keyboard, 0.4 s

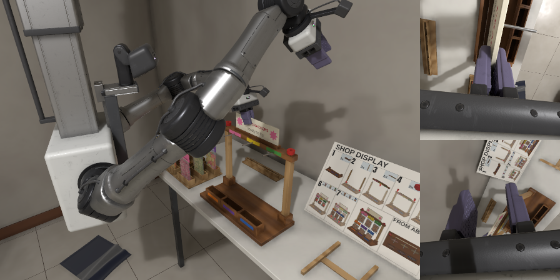R 266 141 737, 67 71 23, -23 49 -84, 38. L 130 433 1044, 21 94 -27, -80 1 -59, 4. Camera 801, -2 44 90, 100 4 0

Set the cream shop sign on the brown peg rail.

L> z18
